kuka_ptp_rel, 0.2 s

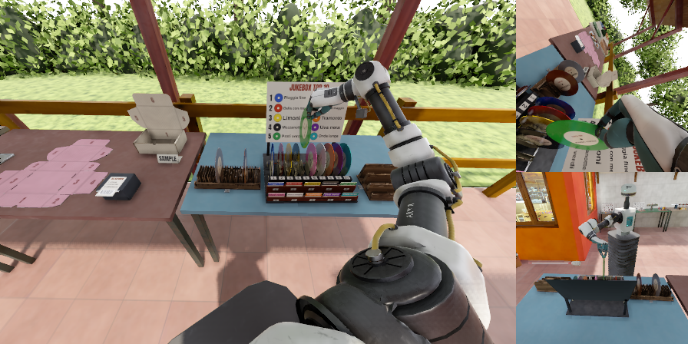R joints 36 72 82 96 -75 -65, 507 -565 360, 47 -15 -87, 59 79 18, 0, tips 15 43 124, 16 53 126, 7 45 63, -10 43 56, -22 42 51. Torso joints 355. Base. Head -32 43. Camera 77 -50 680, 60 -38 -70, -52 -85 1

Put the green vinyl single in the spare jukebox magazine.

PTP_REL {A1 -7.87, A2 2.71, A3 -2.73, A4 6.46, A5 5.91, A6 -6.78}
